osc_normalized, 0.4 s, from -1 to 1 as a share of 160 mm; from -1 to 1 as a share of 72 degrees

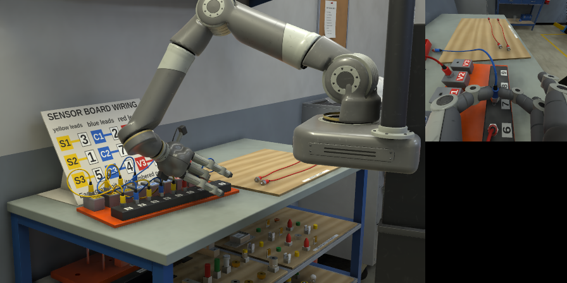R 504 -82 71, -32 -77 -55, -92 39 0, 7, tips 0 -18 158, 30 95 177, 0 13 160, -30 94 177. Base. Camera -159 1385 506, 38 -90 -20, -92 -39 1

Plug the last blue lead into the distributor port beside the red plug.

[0.013, 0.026, -0.037, 0.000, 0.000, 0.000, 1.00, 0.000, 0.000, 0.000, 0.000, 0.000, 0.000, 0.000, -0.011, -0.004, 0.000, 0.000, 0.000, 0.000, 0.000, 0.000]
